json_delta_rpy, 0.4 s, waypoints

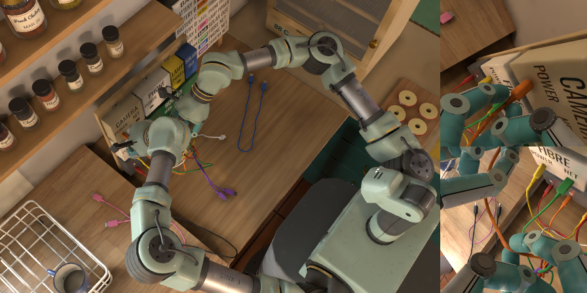R 584 69 277, 13 59 -80, 12 -81 -58, 12, tips 0 28 101, 7 0 143, -7 1 143. L 663 155 287, 63 6 -77, 77 6 63, 21, tips 0 -28 101, 12 -7 146, -12 -7 146. Base. Camera 148 435 1333, 27 -36 -89, -77 -64 2

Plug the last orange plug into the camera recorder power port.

{"right": {"position": {"x": 2.3, "y": -4.9, "z": -6.1}, "rotation": {"roll": 0.0, "pitch": 0.6, "yaw": 0.0}, "grip": 0.00, "thumb": {"thumb_x": 0.0, "thumb_y": 0.5, "thumb_z": 1.1}, "index": {"index_x": -8.9, "index_y": -1.7, "index_z": -4.6}, "middle": {"middle_x": 9.4, "middle_y": -1.3, "middle_z": -4.6}}, "left": {"position": {"x": -34.6, "y": 22.7, "z": 34.3}, "rotation": {"roll": -0.3, "pitch": -0.4, "yaw": -7.1}, "thumb": {"thumb_x": 0.0, "thumb_y": 0.6, "thumb_z": -1.2}, "index": {"index_x": -0.2, "index_y": 0.0, "index_z": 0.0}, "middle": {"middle_x": -0.1, "middle_y": -0.2, "middle_z": -0.6}}, "base": {"forward": 0.2, "left": 0.0, "turn_left": 0.0}}
